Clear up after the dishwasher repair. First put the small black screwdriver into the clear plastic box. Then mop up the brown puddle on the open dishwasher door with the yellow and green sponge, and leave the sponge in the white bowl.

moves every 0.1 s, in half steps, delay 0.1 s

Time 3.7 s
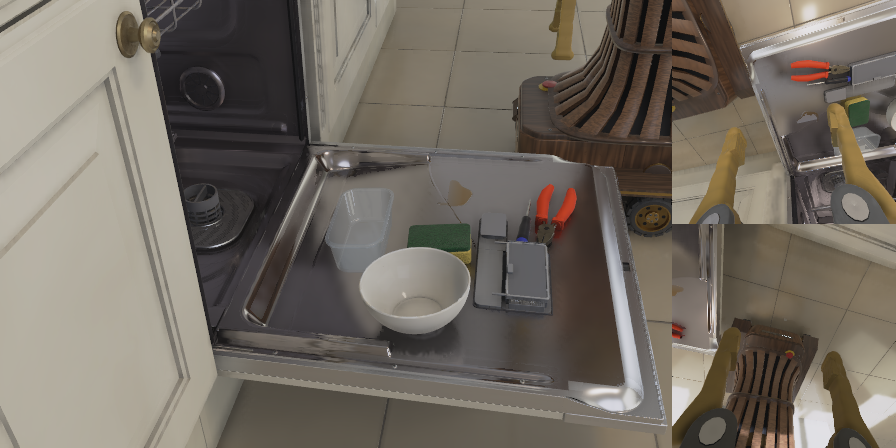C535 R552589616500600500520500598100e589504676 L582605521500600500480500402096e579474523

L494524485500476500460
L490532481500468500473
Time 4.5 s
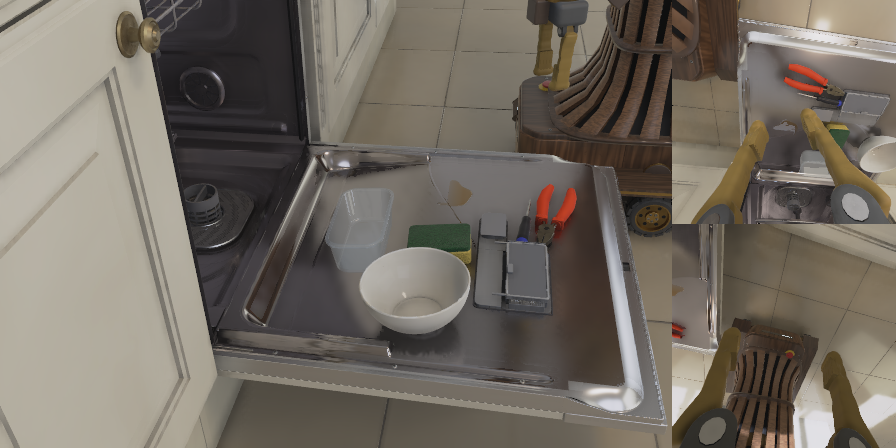C535 R552589616500600500520500598100e589503676 L577617514500600500522500402042e574485514

L488540477500458500500
L489540475499458502500
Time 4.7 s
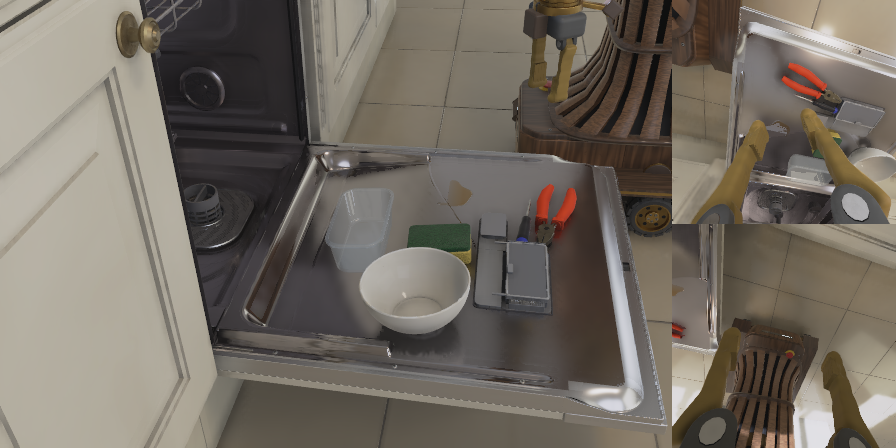C535 R552589616500600500520500598100e589503676 L576621512500600500535500406042e574489510

L487540474499458502500
L487540474499458502500
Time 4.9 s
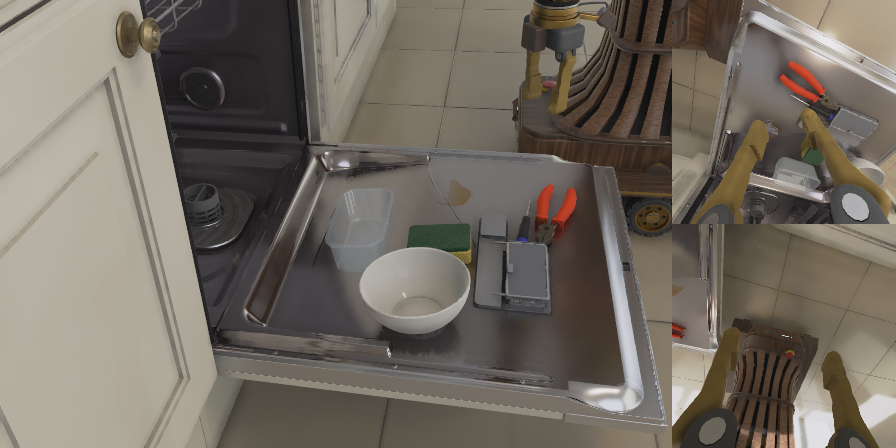C535 R552589616500600500520500598100e589503676 L575625510500600500547500412042e573493508

L486540476500458500500
L489540475500458500500
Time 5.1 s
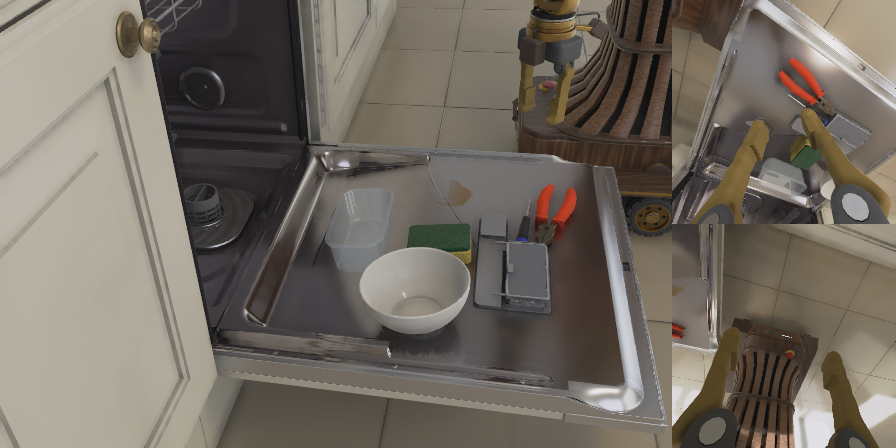C535 R552589616500600500520500598100e589503676 L573629508500600500559500419042e573497505

L489540475502458501500
L489540475500458500500
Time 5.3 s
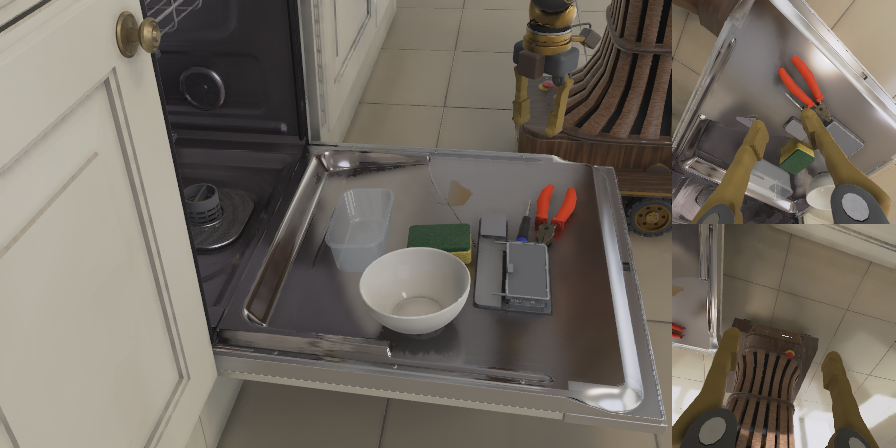C535 R552589616500600500520500598100e589503676 L572633506500600500569500427042e572501503

L488540477500458500500
L488540477499458502500
